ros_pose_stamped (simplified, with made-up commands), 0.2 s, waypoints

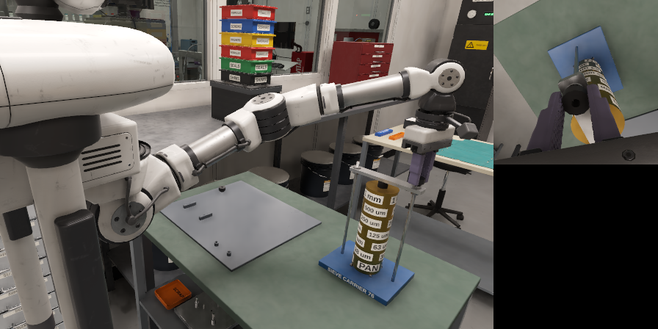R 782 -344 1152, 1 -1 -100, -96 28 -1, 25. Base. Camera 8 -515 1440, 69 62 -37, 68 -73 4
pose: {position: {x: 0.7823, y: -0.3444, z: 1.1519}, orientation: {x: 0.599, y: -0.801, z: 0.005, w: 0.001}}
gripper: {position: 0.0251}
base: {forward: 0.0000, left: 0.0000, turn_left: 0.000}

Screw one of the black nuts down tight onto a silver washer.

pose: {position: {x: 0.7828, y: -0.3435, z: 1.1509}, orientation: {x: 0.373, y: -0.928, z: 0.002, w: -0.006}}
gripper: {position: 0.0161}
